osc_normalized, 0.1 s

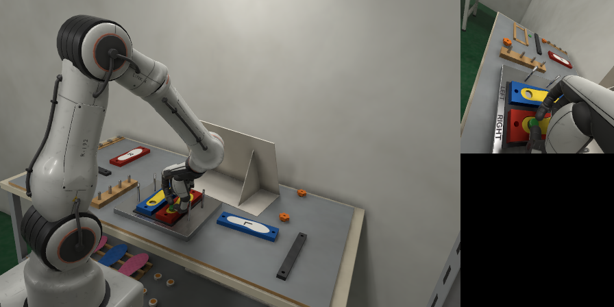R 494 12 58, 3 0 -100, 49 87 2, 4, tips 25 48 155, 25 83 157, 9 64 89, -15 60 80, -32 59 73. Base. Camera -344 -496 683, 85 34 -39, 42 -90 11

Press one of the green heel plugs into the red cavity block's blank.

[0.002, 0.000, -0.012, 0.000, 0.000, 0.000, 0.99, 0.000, 0.000, 0.000, 0.000, 0.000, 0.000, 0.000, 0.000, 0.000, 0.000, 0.000, 0.000, 0.000, 0.000, 0.000, 0.000, 0.000, 0.000]
